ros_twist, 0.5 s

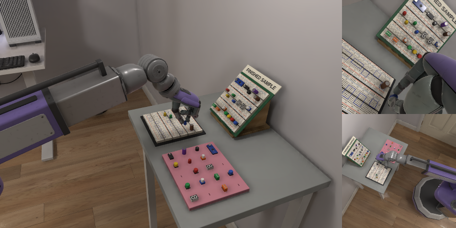R 686 330 873, -3 -1 -100, 96 29 -3, 0, tips 15 38 122, 16 58 121, 6 34 79, -9 30 72, -17 31 64. Camera 597 -387 1379, 5 83 -56, 100 -7 -1

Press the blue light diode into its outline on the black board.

twist: {linear: {x: -0.078, y: 0.119, z: -0.012}, angular: {x: -0.01, y: 0.04, z: 0.01}}
gripper: {position: 0.000}
thumb: {thumb_x: 0.000, thumb_y: 0.000, thumb_z: 0.000}
index: {index_x: 0.000, index_y: 0.000, index_z: 0.000}
middle: {middle_x: 0.000, middle_y: 0.000, middle_z: 0.000}
ring: {ring_x: 0.000, ring_y: 0.000, ring_z: 0.000}
little: {little_x: 0.000, little_y: 0.000, little_z: 0.000}
